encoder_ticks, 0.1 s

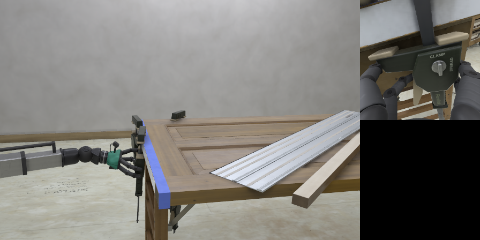R joints -60 89 123 117 24 -13, 581 753 663, 77 62 -18, 58 -79 -21, 126, tips 18 -79 143, 18 75 144, -18 77 144, -18 -20 146. Torso joints 378. Camera 1513 -360 1254, -53 81 -26, 84 55 2
1361,89,123,3378,2319,1905,126,18,-79,143,18,75,144,-18,77,144,-18,-20,146,378

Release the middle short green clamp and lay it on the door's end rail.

1362,90,124,3387,2320,1895,126,19,-63,149,17,58,151,-19,72,146,-19,-10,144,378
